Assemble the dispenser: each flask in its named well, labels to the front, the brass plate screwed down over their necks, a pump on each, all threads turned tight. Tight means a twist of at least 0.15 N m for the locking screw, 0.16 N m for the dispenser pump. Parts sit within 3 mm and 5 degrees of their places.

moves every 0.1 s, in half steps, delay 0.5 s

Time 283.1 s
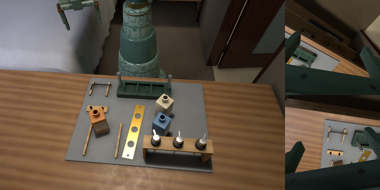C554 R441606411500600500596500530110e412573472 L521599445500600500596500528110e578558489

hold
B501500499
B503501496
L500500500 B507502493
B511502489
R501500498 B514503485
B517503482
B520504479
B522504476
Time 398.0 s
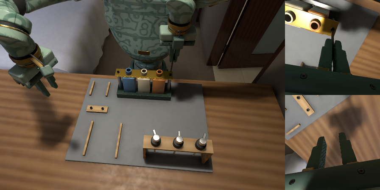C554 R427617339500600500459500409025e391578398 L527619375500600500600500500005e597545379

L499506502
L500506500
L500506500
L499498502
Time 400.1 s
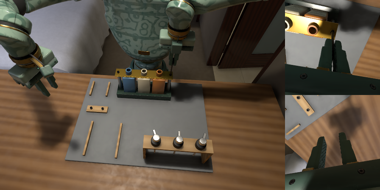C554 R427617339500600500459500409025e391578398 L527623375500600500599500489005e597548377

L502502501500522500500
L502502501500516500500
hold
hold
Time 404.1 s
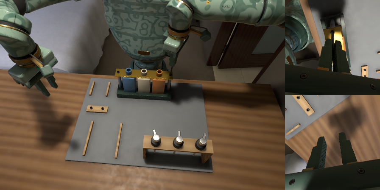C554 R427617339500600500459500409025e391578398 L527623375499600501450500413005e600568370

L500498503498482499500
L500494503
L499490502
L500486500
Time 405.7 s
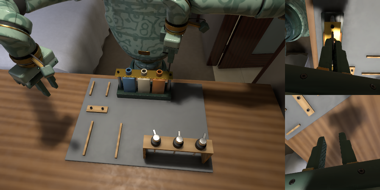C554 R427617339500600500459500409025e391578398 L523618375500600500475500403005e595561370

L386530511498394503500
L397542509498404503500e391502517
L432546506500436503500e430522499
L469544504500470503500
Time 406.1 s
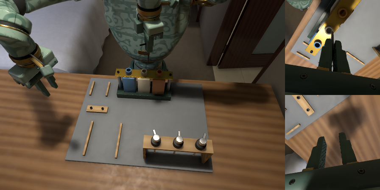C554 R427617339500600500459500409025e391578398 L502607377501600501544500410005e573542373

L493528502
hold
hold
hold
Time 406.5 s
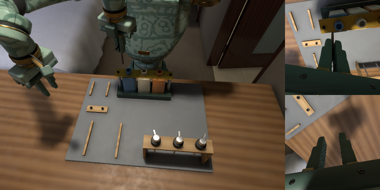C554 R427617339500600500459500409025e391578398 L478612379501600500594499465005e546536379

hold
L502502501500502500500
L502506501500504500500
L501510498500506500500
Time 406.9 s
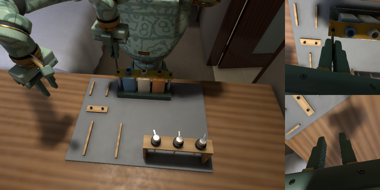C554 R427617339500600500459500409025e391578398 L474618379500600500598500478005e542539378

L501510498500508500500
L501510498500506500500
L502508501500506500500
L502508501
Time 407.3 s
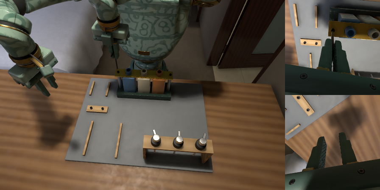C554 R427617339500600500459500409025e391578398 L474619379500600500597500477005e542539378

L502506501
L500506500
L499506502
L500506503
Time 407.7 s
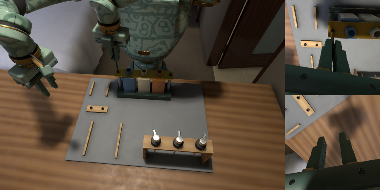C554 R427617339500600500459500409025e391578398 L474621379500600500596500473005e542540376

L500498500
hold
hold
hold
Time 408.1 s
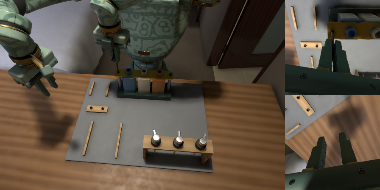C554 R427617339500600500459500409025e391578398 L474623379500600500596500471005e541541376

hold
hold
L500500503
L502500504499502502500
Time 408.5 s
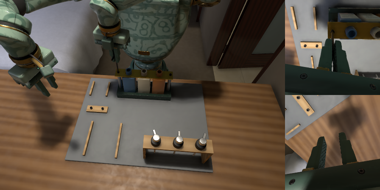C554 R427617339500600500459500409025e391578398 L474623379500600500596500471005e541542376

L502502504
L500502503500502500500
L499502502501502498500
L499502502501504498500
L502502501502508501500
L502502501502510501500
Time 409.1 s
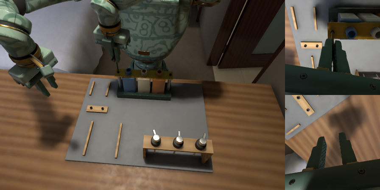C554 R427617339500600500459500409025e391578398 L474623379499600499596500471005e542541376

L500502503500514500500
L502504501500516500500
L500502503500520500500
L502500501500522500500
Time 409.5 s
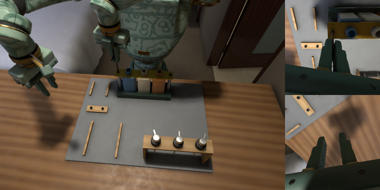C554 R427617339500600500459500409025e391578398 L474623379500600499595500469005e541542376

L502500501500518500500
L500500503500510500500
hold
hold
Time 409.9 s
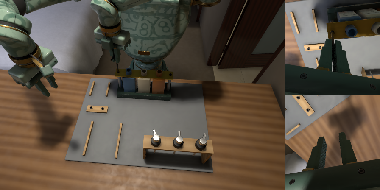C554 R427617339500600500459500409025e391578398 L474623379500600500591500459005e542543374

L500500500503500500500
hold
hold
L502500501499508502500
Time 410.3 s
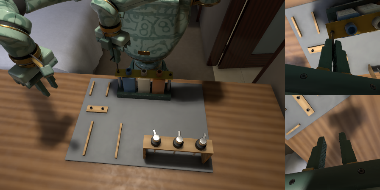C554 R427617339500600500459500409025e391578398 L474623379500600499586500449005e543545373

L502500501500522500500
L502500501500538500500
L502502501500554500500
L502502501500556500500
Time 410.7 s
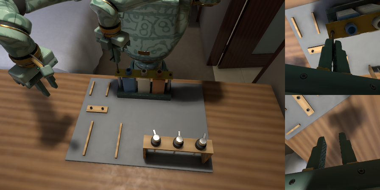C554 R427617339500600500459500409025e391578398 L474623379500600500586500449005e542545373

L502500501500542500500
L502500501500528500500
L502500501500524500500
L502500501500524500500
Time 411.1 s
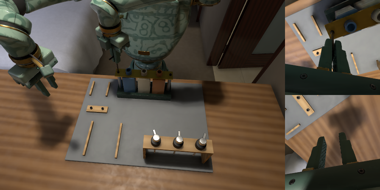C554 R427617339500600500459500409025e391578398 L474623379500600500574500433005e543547371

L502502501500522500500
L502502501500522500500
L502500501500522500500
L500500500501522498500
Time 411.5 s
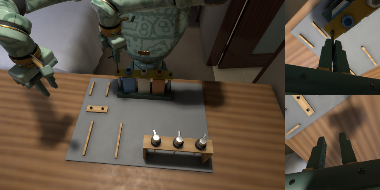C554 R427617339500600500459500409025e391578398 L474623379500600500552500415005e544551369

L500500500501522498500
L502502501500524500500
L502500501499524502500
L502500501500530500500
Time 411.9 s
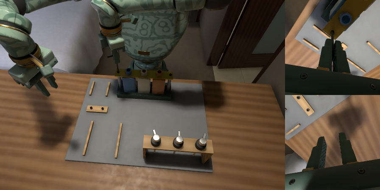C554 R427617339500600500459500409025e391578398 L474623379499600500537500407005e545553367

L502502501500548500500
L502502501500554500500
L502500501500542500500
L502500501500528500500
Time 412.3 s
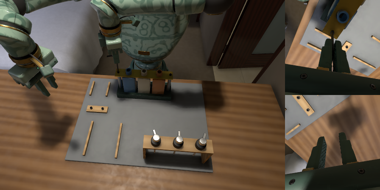C554 R427617339500600500459500409025e391578398 L474623379499600500521500402005e545556366

L502500501500524500500
L502500501500524500500
L500500500501522498500
L500502500500530497500
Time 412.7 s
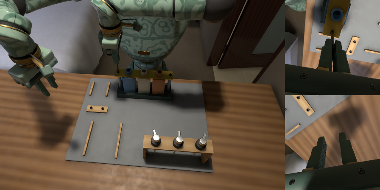C554 R427617339500600500459500409025e391578398 L474623379499600500489500401005e545560365

L500502500498548499500
L500500500500562500500
L500500500500568500500
L500500500500568500500
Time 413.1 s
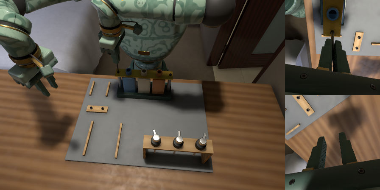C554 R427617339500600500459500409025e391578398 L474623379499600500471500404005e546562364

L502500501499568502500
L502500501499560502500
L502498501500478500500
L500498500501454498500
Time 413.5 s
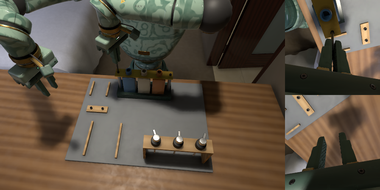C554 R427617339500600500459500409025e391578398 L474623379500600501439501421005e545566362

hold
hold
hold
L502500501500502500500
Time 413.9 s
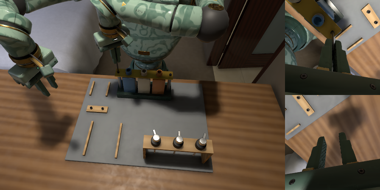C554 R427617339500600500459500409025e391578398 L474623379500600500412500452005e545573361

L502500501500510500500
L502502501500516500500
L502502501500518500500
L502502501500518500500
L502502501500520500500
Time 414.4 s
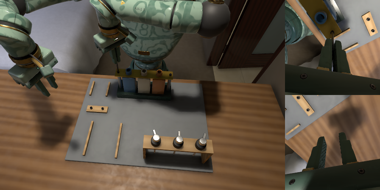C554 R427617339500600500459500409025e391578398 L474623379500600500423501436005e544569362

L500502503498520499500
L499502502500520497500
L500502500501516498500
L502502501502510501500
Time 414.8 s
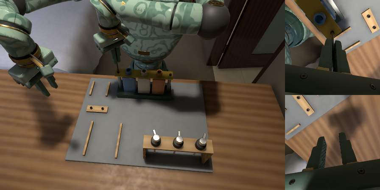C554 R427617339500600500459500409025e391578398 L474623379500600500417500444005e545571361

hold
L502502501500502500500
hold
L502502501500504500500
